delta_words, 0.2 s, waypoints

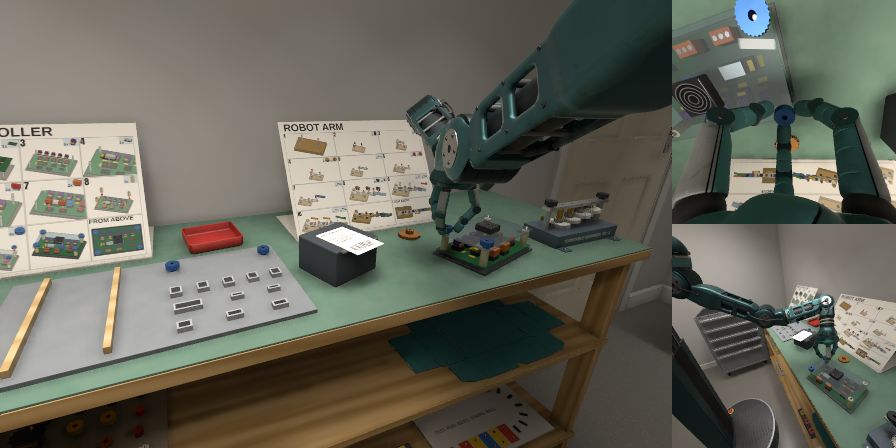R 253 293 761, 0 100 0, -100 0 9, 26, tips 0 -22 152, 20 11 152, -16 9 151. Base. Camera 365, 1 36 93, 100 -3 0

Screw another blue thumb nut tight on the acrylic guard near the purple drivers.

R left 1 near 1 ccw 42 close 1t500500500i500500500m501499499 B500500500
